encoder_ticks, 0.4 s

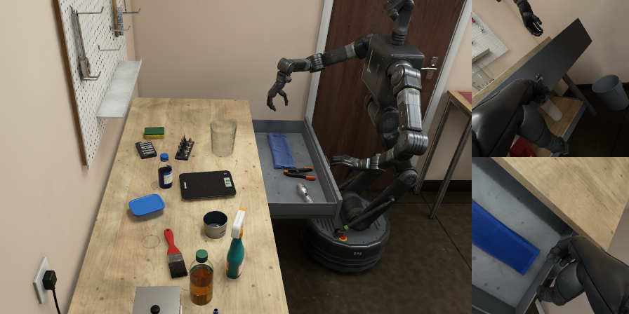R joints 55 24 -56 86 49 -94 44, 486 -111 200, -43 0 -90, 90 6 -43, 53, tips 15 13 124, 21 80 126, 4 81 125, -12 81 121, -28 83 110. L joints 14 64 -97 105 -95 -44 136, 205 201 4, 38 -30 -88, -69 54 -48, 94, tips 15 8 124, 21 -101 125, 4 -101 125, -10 -96 122, -27 -98 106. Torso joints 390. Base. Camera 885 1926 1242, -7 -83 -56, -100 5 5
2675,2325,1416,3031,2609,974,2549,53,15,13,124,21,80,126,4,81,125,-12,81,121,-28,83,110,2210,2774,939,3242,965,1550,3600,94,15,8,124,21,-101,125,4,-101,125,-10,-96,122,-27,-98,106,390,0,0,2048

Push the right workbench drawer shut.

2677,2325,1417,3031,2611,972,2549,53,15,13,124,21,81,125,4,81,125,-12,81,121,-28,83,110,2248,2735,982,3248,1150,1544,3510,95,15,8,124,21,-101,125,4,-101,125,-13,-105,121,-28,-102,104,389,0,0,2048
